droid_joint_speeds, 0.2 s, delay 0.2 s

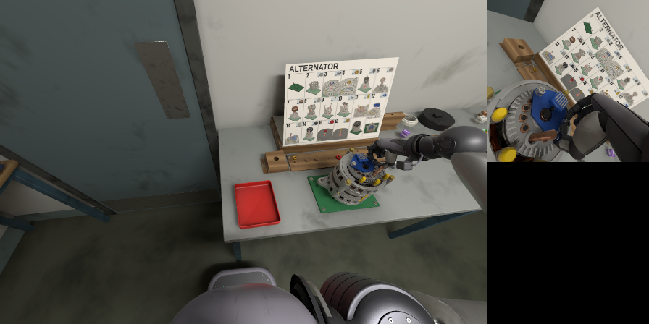R joints 102 106 85 106 -88 -64 -6, 400 -442 166, -5 -1 -100, 99 10 -5, 3, tips 15 27 90, 15 49 91, 5 37 59, -8 34 53. Torso joints 809. Base. Head -6 54. Camera 123 -10 612, 58 -6 -81, -10 -100 0

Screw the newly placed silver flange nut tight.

[-0.06, -0.44, -0.01, 0.19, -0.88, -1.21, 2.63, 1.00, -0.001, 0.016, -0.007, 0.003, -0.011, -0.009, 0.000, 0.000, -0.008, 0.000, 0.000, -0.005, 0.000, 0.000, 0.000, 0.00, 0.00, 0.00]
